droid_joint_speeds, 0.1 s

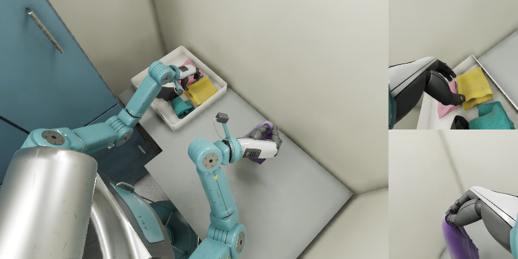R joints 51 -1 -41 115 -36 -109 113, 567 -95 1173, 87 24 -43, 28 -96 4, 0, tips 15 37 125, 22 48 125, 4 47 125. L joints 35 16 1 94 11 -78 6, 603 332 939, 13 2 -99, -98 -12 -14, 52, tips 15 -13 124, 21 -80 125, 4 -80 125. Torso joints 333. Base. Camera 258 -181 1744, 23 37 -90, 76 -64 -7

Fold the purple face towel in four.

[-0.01, -0.07, 0.02, -0.05, -0.11, -0.03, 0.14, 1.00, 0.000, 0.000, 0.000, 0.000, 0.000, 0.000, 0.000, 0.000, 0.000, 0.00, 0.00, 0.00, 0.00, 0.00, 0.00, 0.00, 0.46, 0.000, 0.000, 0.000, 0.000, 0.000, 0.000, 0.000, 0.000, 0.000, 0.000, 0.000, 0.000, 0.00]
